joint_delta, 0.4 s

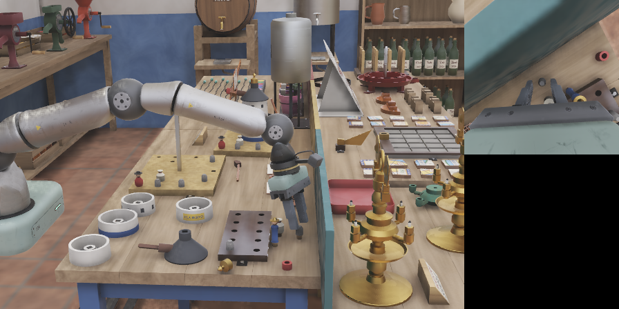R joints 0 65 -8 42 1 60 25, 805 -65 46, 23 -13 -97, -48 -88 0, 36. Torso joints 452. Base. Camera 795 -1416 647, -10 95 -31, 99 10 -3

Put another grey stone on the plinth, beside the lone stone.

R500513500499500487501500 B500500500
